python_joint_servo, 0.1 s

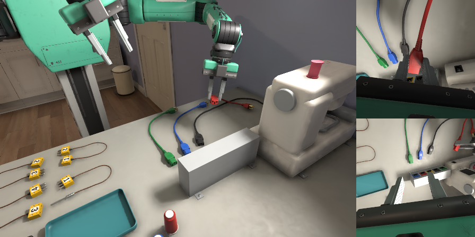R joints 98 23 -81 90 -78 83 -108, 605 12 355, 5 33 -94, 4 94 34, 48. L joints 84 55 -91 91 96 -74 -6, 635 316 148, 4 -24 -97, 65 75 -16, 26. Torso joints 574. Camera 1073 -150 466, -69 48 -54, 60 80 -5
right.servo_j([1.718, 0.403, -1.413, 1.579, -1.355, 1.447, -1.885])
right.gripper.move(0.048)
left.servo_j([1.472, 0.964, -1.586, 1.596, 1.683, -1.294, -0.097])
left.gripper.move(0.026)
torso.move(0.574)

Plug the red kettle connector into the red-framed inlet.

right.servo_j([1.638, 0.451, -1.370, 1.607, -1.372, 1.303, -1.903])
left.servo_j([1.497, 0.995, -1.529, 1.618, 1.791, -1.280, -0.013])
left.gripper.move(0.000)
